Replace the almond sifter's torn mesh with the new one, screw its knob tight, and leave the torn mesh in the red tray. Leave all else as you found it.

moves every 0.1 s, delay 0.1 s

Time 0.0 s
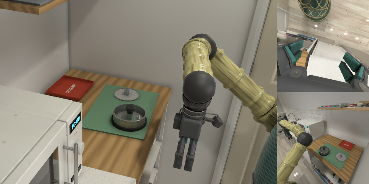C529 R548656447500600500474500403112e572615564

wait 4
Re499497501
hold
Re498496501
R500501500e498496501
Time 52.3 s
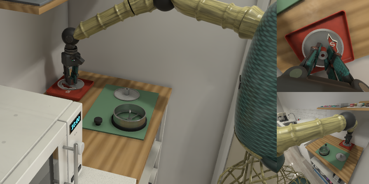C529 R431700634500600500420500440020e536583626

R499512500
R500508500
R500504499
R500500499
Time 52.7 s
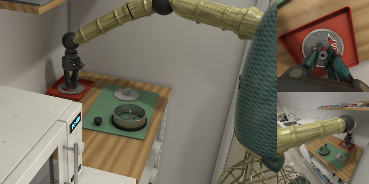C529 R431705635500600500420500440020e536587625

hold
hold
R500500499500500500523
hold
hold
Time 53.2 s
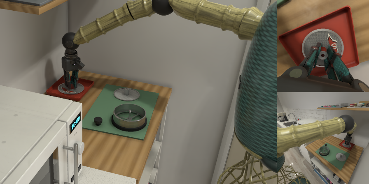C529 R431705635500600500420500440020e536587625

hold
R501497500
R501488500
R501476499
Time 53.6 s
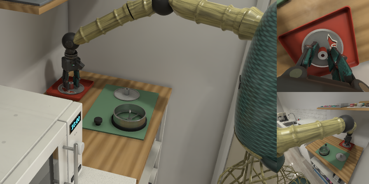C529 R431705634500600500420500440044e536587625

R507466498500504500500e508468506
R515463498500508500503
R525475497500512499503
R533491496500516499500
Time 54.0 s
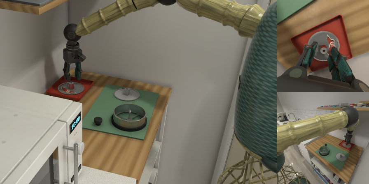C529 R434692634499600500417499444046e540574629

R535500496499518499500
R535501495499518499500
R535501495500517499500e517475508
R535500495500517500503e515475506
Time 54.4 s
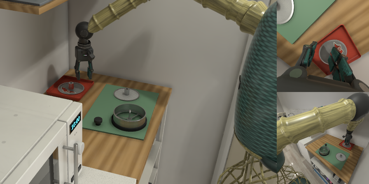C529 R449690633500600500405500468047e548563636

R535500495499518500500e516478507
R536501495499518499500e515479505
R535501495500518499500e513478502
R535501495500518499503e512479501
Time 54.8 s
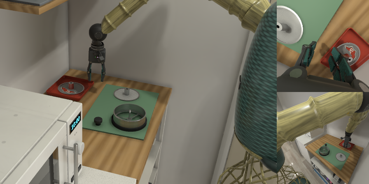C529 R465690632499600500400499494050e555552638

R535501495499517499500e511480500
R535501495499517499500
R535501495500518499500
R535501496500518499500
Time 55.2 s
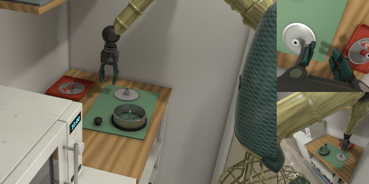C529 R481691631500600500402500522053e560542639

R534501495500517499500
R534501495500517500503e505481492
R530500496500515500500e503482491
R523500496500512499500e501487493
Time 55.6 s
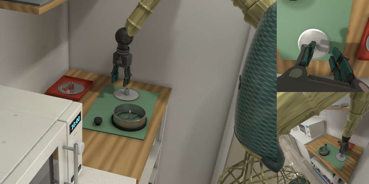C529 R497692630499600500412499548054e564533636

R513500498500506499500e500494496
hold
hold
hold
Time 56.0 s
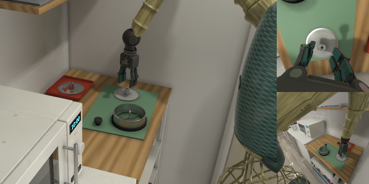C529 R503692629500600500418500557056e564530634

hold
hold
hold
R500507498
R501514496500501500493
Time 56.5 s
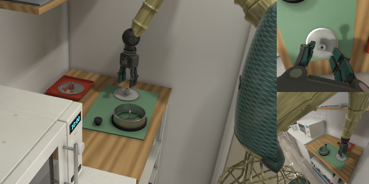C529 R503692629500600500418500557056e564530634

R501519496
R500521498500500500491
R500519499
R501515499e491510498
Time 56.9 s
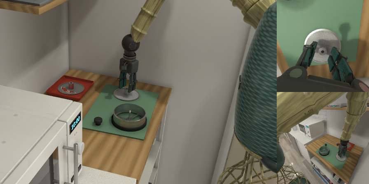C529 R503700628500600500418500557043e560535634

R501507499e494504497
R500501499
hold
R500500500500500500460
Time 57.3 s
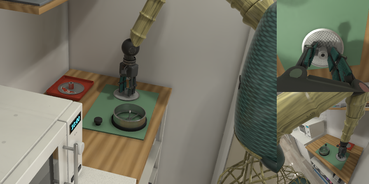C529 R504704628500600500418500557043e557538633

R500500500500500500460
R500500500500500500460
R500499499500500500468
hold
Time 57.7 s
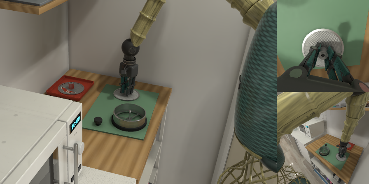C529 R504704628500600500418500557022e557538633

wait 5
R500499499
hold
hold
R500487500
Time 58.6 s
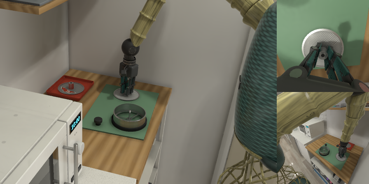C529 R504704628500600500418500557021e557538633

R500474499
R501461496500499500500e519472498
R502455490500497500500e520468495
R501464475500491500500e511473489
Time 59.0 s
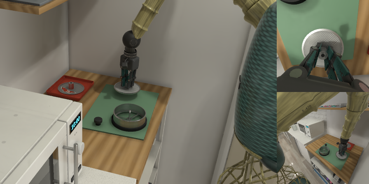C529 R504691627499600500417500556021e562530633

R501480459500486499500
R501493450501483499500
R500498447500482500500
R502499447500482500500e481493475
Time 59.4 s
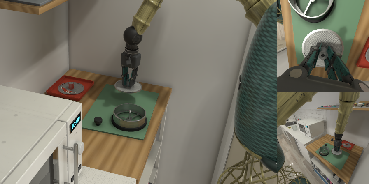C529 R505683609500600501407500537021e563520626

R503499448500482500500e480493471
R502499448499482500500e481494471
R501500447499482500500
R501500448500482500500
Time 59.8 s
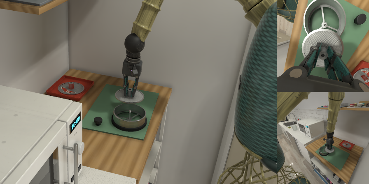C529 R507683586500600500400500510021e555517612

R502501452500484499500e482498471
R502507466499489500500
R501513482499494500500
R501510494
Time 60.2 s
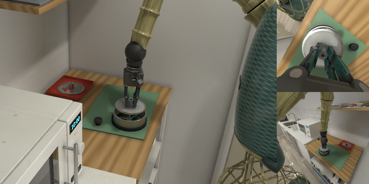C529 R508685568500600500401500489021e547516598

R500503500500499500500
hold
hold
R500502499
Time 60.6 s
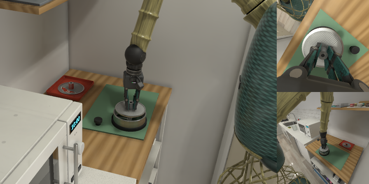C529 R508687568500600500401500487021e545518597

R500504500
R500505501
R500504500
R500504499
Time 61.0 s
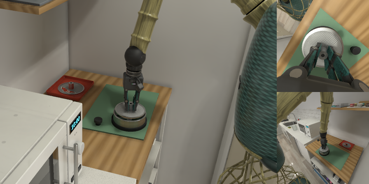C529 R508689568500600500401500487021e544519596

R500504499
R500503499
hold
hold
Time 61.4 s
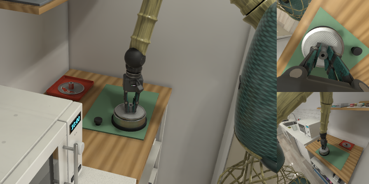C529 R508690568500600500401500487021e542520595

hold
R500505499
R500511499
R500516499
R500523499e483516487
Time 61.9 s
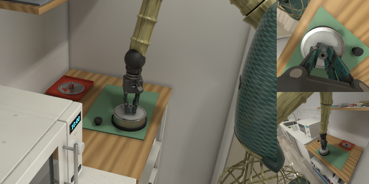C529 R508692568500600501401500487021e541521594

R500524499e484517488
R500514499e491510494
R501505499e496505496
hold
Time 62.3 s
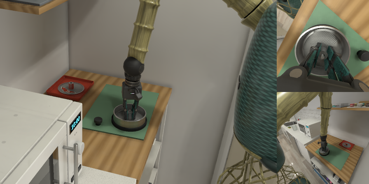C529 R508700568500600500401500487021e536527590

hold
hold
R500501499500500500523
hold
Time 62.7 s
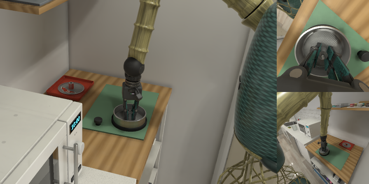C529 R508700568500600500401500487021e536527589

hold
hold
R500493500
R501481500
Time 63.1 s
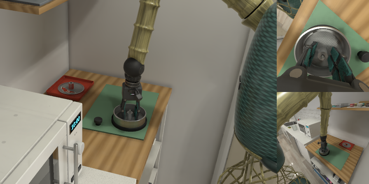C529 R508701567500600500401500487044e535527589

R496471499500498500500
R488467496500494500500e522485525
R476474494500490500505e515497525
R464489492500485500500e503513522
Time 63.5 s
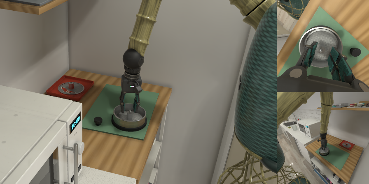C529 R506689567500600500401500483044e543521597

R457499490500482500507e494524518
R456501489500481500500e491526514
R457501489499481500503e489527509
R459504490500482500500
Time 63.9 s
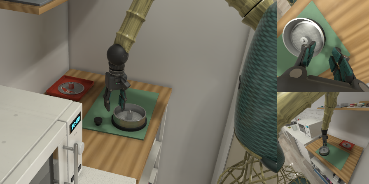C529 R488687562500600500409500458052e541529605

R467512492500486501500
R481520495500492501500
R493519498500497501500
R499509499
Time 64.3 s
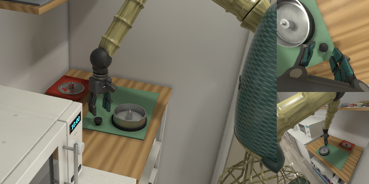C529 R475692558501600500420501440055e535541606

hold
hold
hold
hold
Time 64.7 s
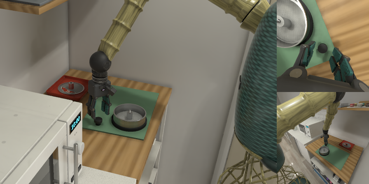C529 R474694558500600500420500440055e534543605

hold
R500500500
hold
R500501500
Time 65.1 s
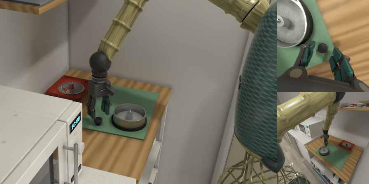C529 R474694558500600500420500440055e534543605

hold
hold
R501510500
R501520499500500500497
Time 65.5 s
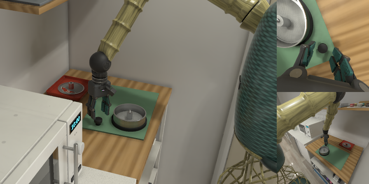C529 R474694558500600500420500440055e534543605

R500524499e491514495
R499520500e492511494
R501511499
R500502499
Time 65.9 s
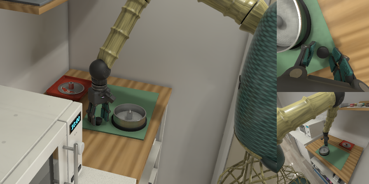C529 R474704558500600500420500440052e531549603

R500499500
R500500500500500500460
R500500500500500500460
R500500500500500500460
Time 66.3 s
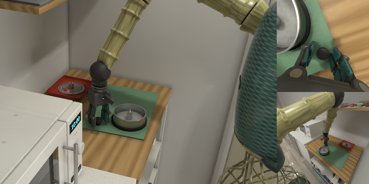C529 R474704558500600500420500440052e530550603

R500499500500500500461
hold
R500500499
R500500499
hold
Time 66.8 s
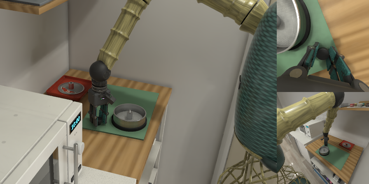C529 R474704558500600500420500440032e530550603

hold
R500489500
R501476500
R502462500500499500500e515473506
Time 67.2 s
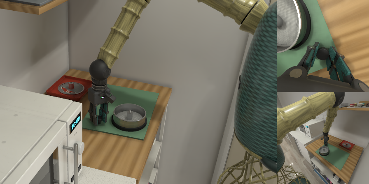C529 R474701558500600500420500440032e531549604

R507456501500498500500e519469508
R521464504500493500500e523472514
R537479509500487499500e524477518
R546491512500484499500e524482519
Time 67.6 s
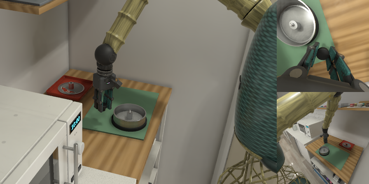C529 R481685559499600500425499434032e539536608

R548498512500483499500e522485518
R549501512500483499500
R546502511501484499500
R532508507501489500500
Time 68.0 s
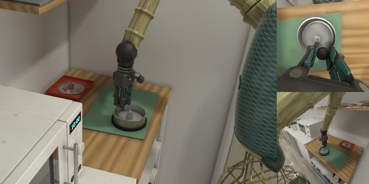C529 R502684566500600500445499417032e549529616

R516514504500494500500
R505510502
R501504500
hold
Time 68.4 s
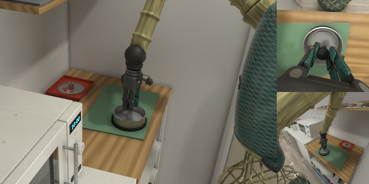C529 R508688568500600500452500412032e550529618

hold
hold
hold
hold
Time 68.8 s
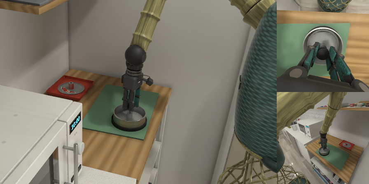C529 R508688568500600500452500412032e550529618

R499499499
hold
hold
hold
R500501500
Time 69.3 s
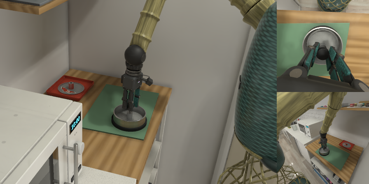C529 R508688568500600500452500412032e550529618

R501503500
R501505500
R500506500
R499506500e495502495
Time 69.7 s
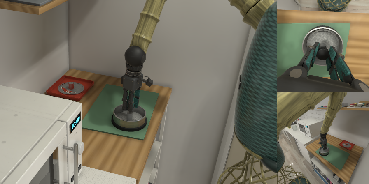C529 R508689568500600500452500412032e549530618

R500505499
R500503500
R500502500
hold
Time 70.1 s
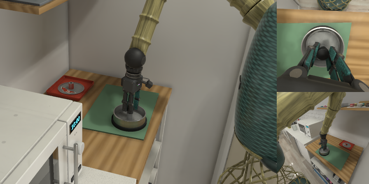C529 R508691568500600500452500412032e548530617

hold
R500502500500522500500
R500502500500544500500e492491481
R500502500500552499500e490488475
R500502500499554499500
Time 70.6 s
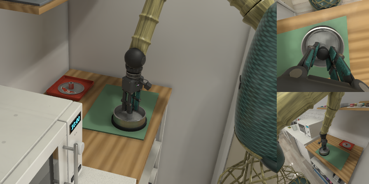C529 R508691568500600500426500433032e547528613

R500502500500555500500e488487468
R500503500500555500500e486486462
R500503499500555499500e486489460
R501503499500555499500
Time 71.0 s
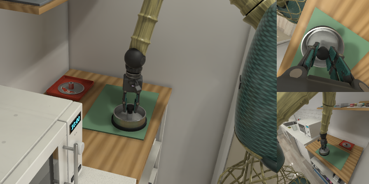C529 R508691568500600500400500509032e543522600

R501503499500555499500
R501503499499555499500e490495467
R501503499499555499500
R501503499499555499500
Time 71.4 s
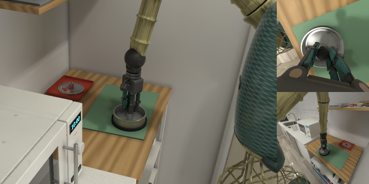C529 R508691568499600500440500580032e539517582

R501503499499555499500
R501503499499555499500
R501503499499553500500
R501503498499551500500
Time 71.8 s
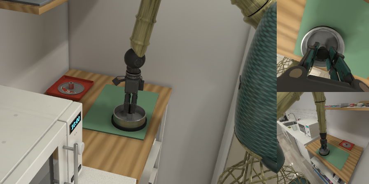C529 R508691568500600501520499598032e537516572

R501503498498550500500
R501503498498550500500
R501503498499550501500
R501503498499550501500
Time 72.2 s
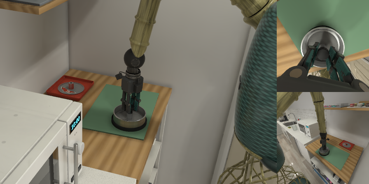C529 R508691568501600501583499556032e537516568

R500503498499550501500
R500503498499549501500
R500503498499549501500
R500503498499550501500
